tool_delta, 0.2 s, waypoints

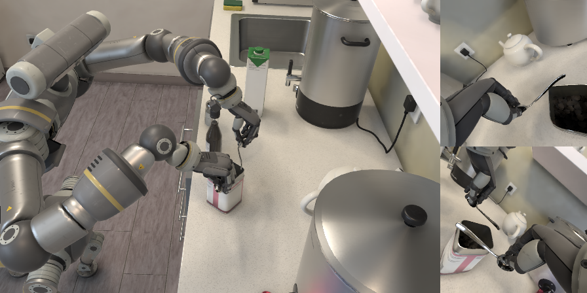R 31 678 688, 26 96 6, 95 -26 17, 0, tips 13 31 103, 18 39 105, 4 40 103, -11 38 102, -24 40 92. L 84 690 849, -11 99 -10, -99 -11 2, 0, tips 13 -33 104, 18 -43 106, 3 -43 105, -10 -37 102, -23 -39 92. Camera 824, 2 64 77, 100 -4 0

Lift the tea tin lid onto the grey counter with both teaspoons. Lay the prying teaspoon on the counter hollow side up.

R500500501499500500500t502525488i497480488m500492495r500500500l500500500 L500500500500500501500t502475488i498519489m501514490r501501500l500500500
